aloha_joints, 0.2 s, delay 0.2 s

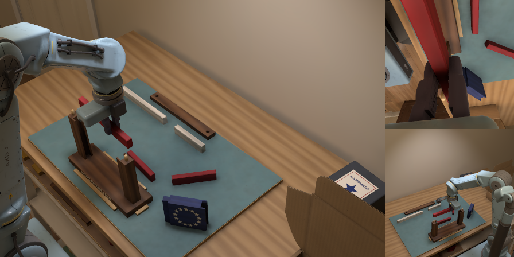R joints -7 8 14 120 -16 60 95, 410 131 205, 0 4 -100, 100 -1 0, 12. Torso joints 488. Camera -36 -721 1026, 46 58 -67, 75 -66 -6
[-0.126, 0.138, 0.237, 2.099, -0.279, 1.044, 1.657, 0.17, 0.488]

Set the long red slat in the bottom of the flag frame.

[-0.126, 0.109, 0.241, 2.155, -0.250, 1.007, 1.654, 0.00, 0.488]
